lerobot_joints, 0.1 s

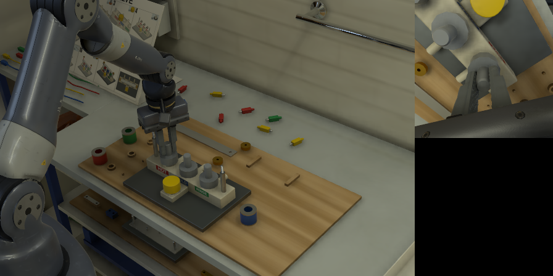R joints -20 46 86 0 48 -57, 506 161 860, 1 0 -100, -97 23 0, 17. Torso joints 500. Base. Camera -160 -925 1768, 48 66 -57, 78 -62 -7
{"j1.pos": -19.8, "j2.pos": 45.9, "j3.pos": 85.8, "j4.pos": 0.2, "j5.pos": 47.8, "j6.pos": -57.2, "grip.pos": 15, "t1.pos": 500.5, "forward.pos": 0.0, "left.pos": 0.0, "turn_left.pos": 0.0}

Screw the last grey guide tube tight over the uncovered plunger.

{"j1.pos": -19.9, "j2.pos": 46.0, "j3.pos": 85.8, "j4.pos": 0.2, "j5.pos": 47.9, "j6.pos": -29.5, "grip.pos": 0, "t1.pos": 500.4, "forward.pos": 0.1, "left.pos": 0.0, "turn_left.pos": 0.0}
